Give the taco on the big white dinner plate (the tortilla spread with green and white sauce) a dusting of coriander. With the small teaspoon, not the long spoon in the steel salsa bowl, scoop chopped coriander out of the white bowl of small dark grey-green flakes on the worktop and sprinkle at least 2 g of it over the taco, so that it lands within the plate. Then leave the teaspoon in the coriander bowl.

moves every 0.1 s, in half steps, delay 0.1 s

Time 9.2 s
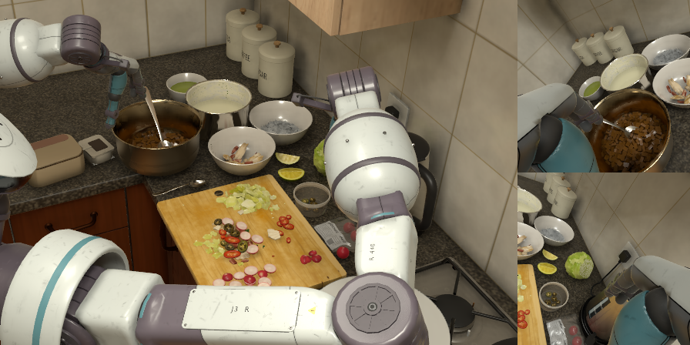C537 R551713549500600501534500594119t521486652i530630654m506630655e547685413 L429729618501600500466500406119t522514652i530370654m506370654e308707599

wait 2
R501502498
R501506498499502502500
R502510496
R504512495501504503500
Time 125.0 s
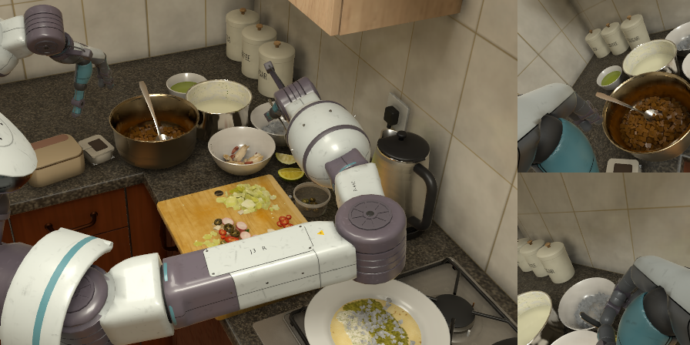C537 R518738632450573546574509566000t525548633i528566635m508555585e553700473 L407729628500600500466500406119t522514652i530370654m506370654e288711592

R492504614497514496500e458486615
R494508613498514499500e452488612
R495510611498512499500e447492610
R497518612498512499500e442500605
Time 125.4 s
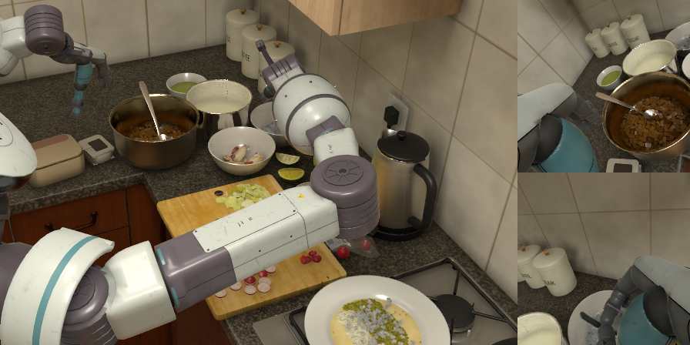C537 R517739655454575548579510560000t525548633i528566635m508555585e544697497 L407729628500600500466500406119t522514652i530370654m506370654e288711592

R498526610499512497500e438510605
R500534609501512498500e434518599
R503544604500512500500e431530597
R504544597500510500500e427532591
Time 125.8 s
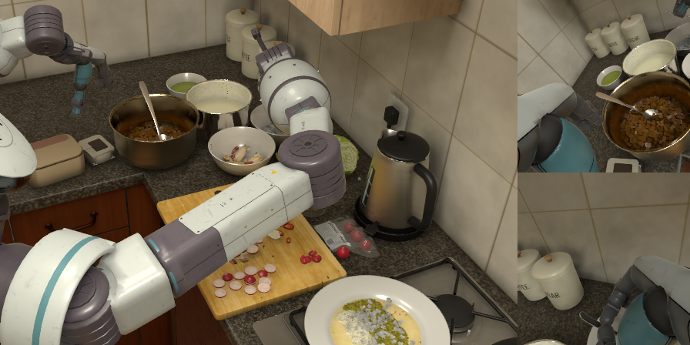C537 R516745678457576550583511555000t525548633i528566635m508555585e532698519 L407729628500600500466500406119t522514652i530370654m506370654e288711592

R504536580500508500500
R504530555501508498500
R506514529
hold
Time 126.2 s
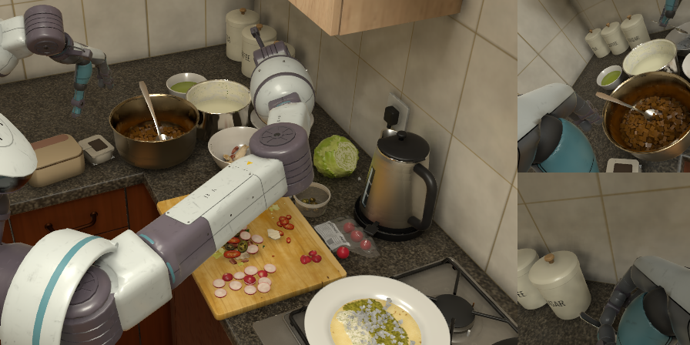C537 R516752693459576551585512551000t525548633i528566635m508555585e518705535 L407729629500600500466500406119t522514652i530370654m506370654e288711592

hold
hold
R500500500
hold
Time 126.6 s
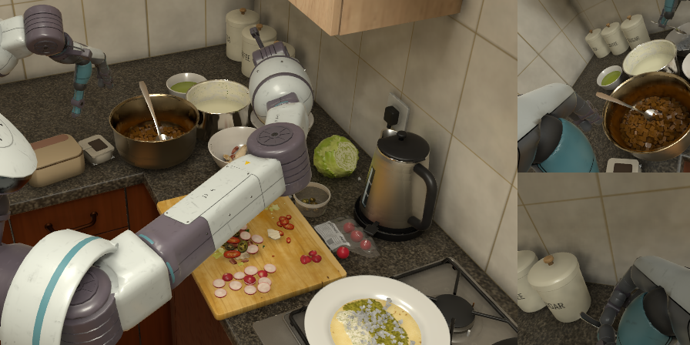C537 R517752693460576552586511550000t525548633i528566635m508555585e517706536 L407729628500600500466500406119t522514652i530370654m506370654e288711592

R502512501504500502500
R501532503510498507500
R501548503514498509500
R503552499514500509500
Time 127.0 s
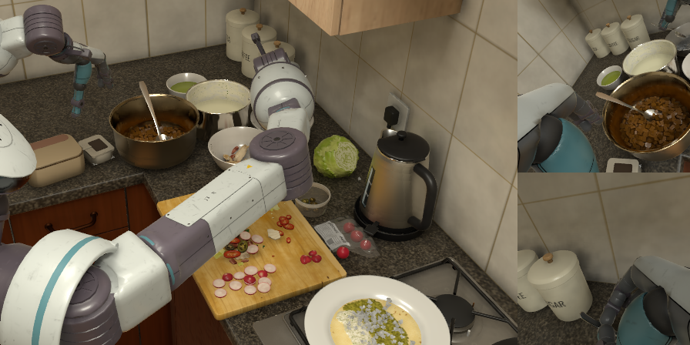C537 R517757694457571555585511551000t525548633i528566635m508555585e519710535 L407729628500600500466500406119t522514652i530370654m506370654e288711592

R503546495511500505500e517522488
R503536488
R506522483501502498500
R507514477496506494500
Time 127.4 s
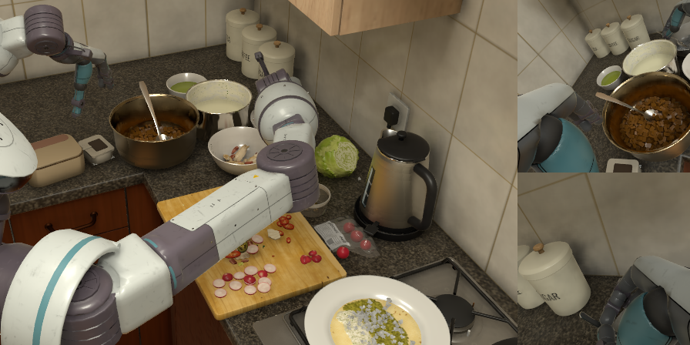C537 R517764693456568559585511552000t525548633i528566635m508555585e521713533 L407729628500600500466500406119t522514652i530370654m506370654e288711592

R507510481488508488500
R503512488480510481500
R500516491478510476500
R503516486481512475500
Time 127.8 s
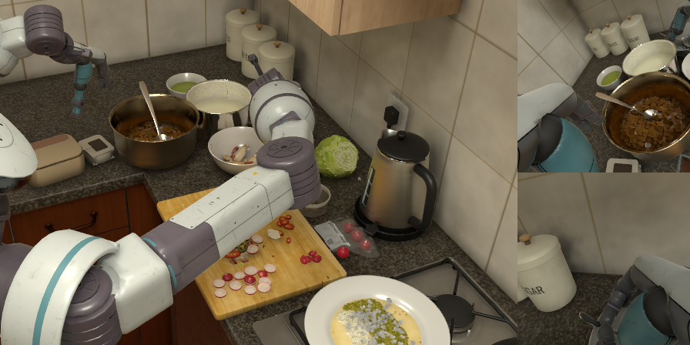C537 R519768689467577554589506545000t525548633i528566635m508555585e522711532 L407729628500600500466500406119t522514652i530370654m506370654e288711592

R507512481485512477500e481472517
R509512478484508479500
R507512481479506479500
R506514483474504481500
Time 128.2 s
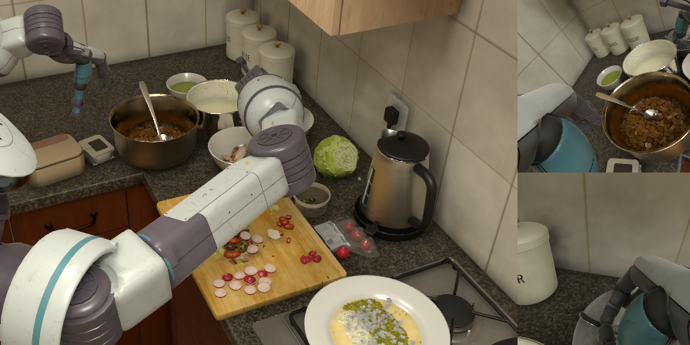C537 R521771684483587547592497539000t525548633i528566635m508555585e518706535 L407729628500600500466500406119t522514652i530370654m506370654e288711592

R505512489468502482500
R504510491466500483500
R502508492464500483500
R502506492464500483500
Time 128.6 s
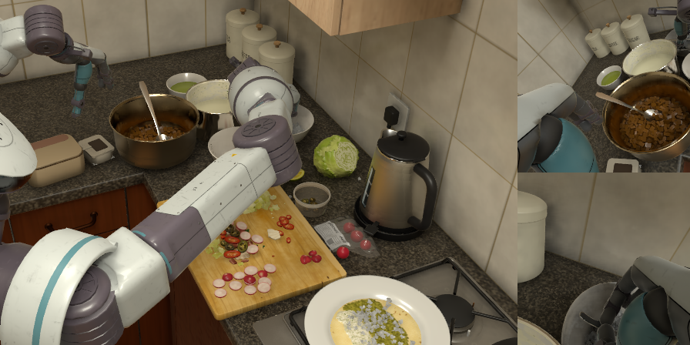C537 R523774681495596526592494539000t525548633i528566635m508555585e511705541 L407729628500600500466500406119t522514652i530370654m506370654e288711592

R502504492464500483500
R503502493463500484500
R503496495465500485500
R501486498470498488500
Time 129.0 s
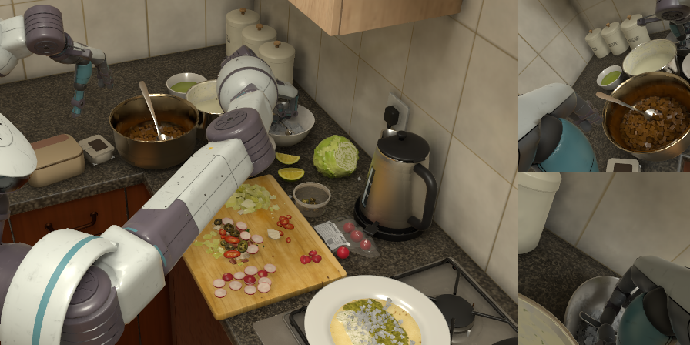C537 R524775678506600501591494541000t525548633i528566635m508555585e498707550 L407729628500600500466500406119t522514652i530370654m506370654e288711592

R497474501476498490500
R494464504484496492500
R492452503490494493500
R498442495494494495500
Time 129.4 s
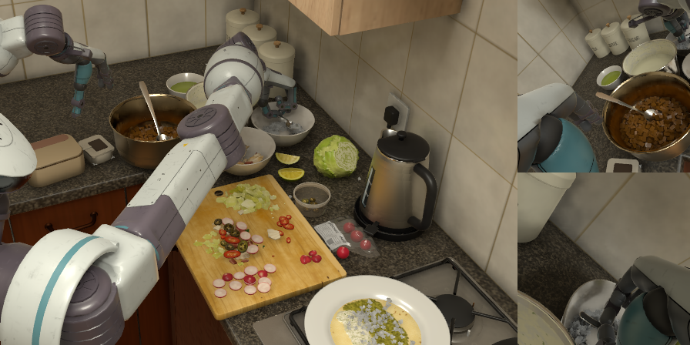C537 R524769678512598486590495544000t525548633i528566635m508555585e483710558 L407729629500600500466500406119t522514652i530370654m506370654e288711592

R505440480496494494500e535444479
R511444463500492496500e575426454 Le500502500
R512454444501490498500e599420437
R507474426501490498500
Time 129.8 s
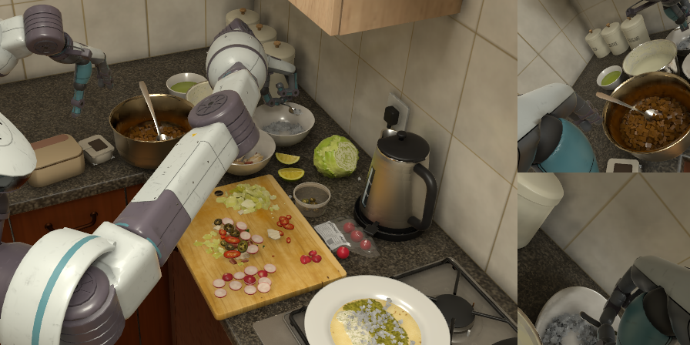C537 R525756671518597485586492550000t525548633i528566635m508555585e495695550 L407729628501600500466500406119t522514652i530370654m506370654e288711592

R502486414500492500500
R500494400500492500500e599452410
R499494393499492502500e591452404
R501498387499492502500e585462403
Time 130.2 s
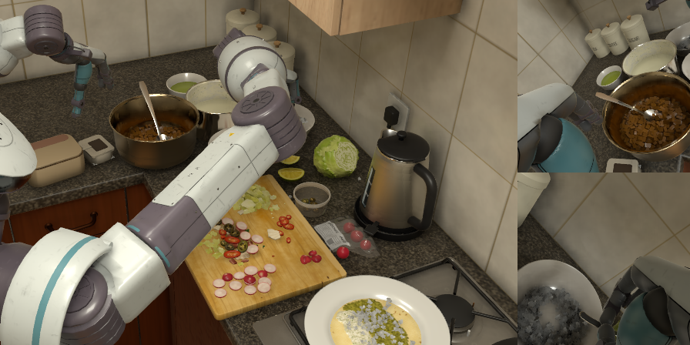C537 R525754654520597487583490555000t525548633i528566635m508555585e511686536 L407729628501600500466500406119t522514652i530370654m506370654e288711592

R502496385499492502500e576466403
R505502385496492503500e574484403
R507504385496490503500e577510402
R508506386495490502500e573520400
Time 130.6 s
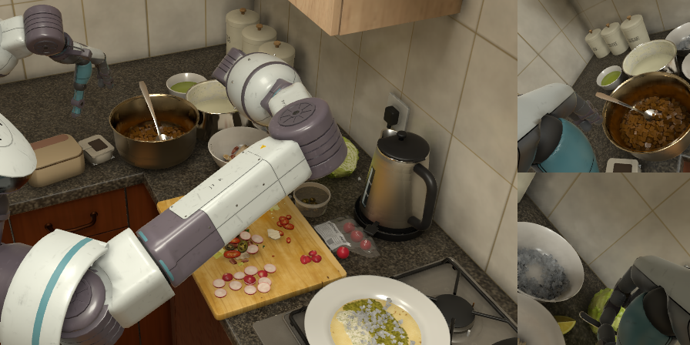C537 R526754630521597489579490560000t525548633i528566635m508555585e528679516 L407729628501600500466500406119t522514652i530370654m506370654e288711592

R510506387496492500500e561512401
R508504386496492500500e558522399
R509506384496492500500e557536396
R511506385496492500500
